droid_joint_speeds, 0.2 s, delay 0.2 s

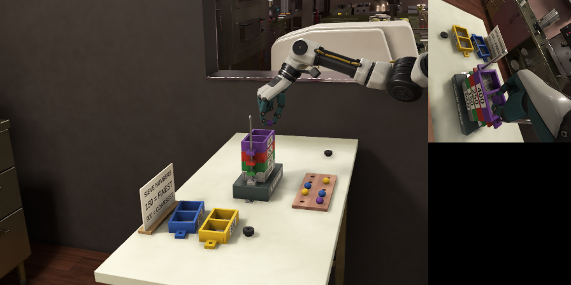R joints 31 50 74 66 -76 -46, 518 -541 976, 8 -11 -99, 86 51 1, 7, tips 15 33 124, 15 65 125, 6 44 63, -10 43 56, -22 42 51. Torso joints 394. Base. Camera 485 908 1375, 14 -94 -31, -99 -13 -5

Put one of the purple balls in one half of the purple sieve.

[0.11, -0.15, -0.41, -0.11, 0.19, -0.30, 1.00, 0.000, 0.000, 0.000, 0.000, 0.000, 0.000, 0.000, 0.000, 0.000, 0.000, 0.000, 0.000, 0.000, 0.000, 0.000, 0.000, 0.000, 0.000, 0.00]
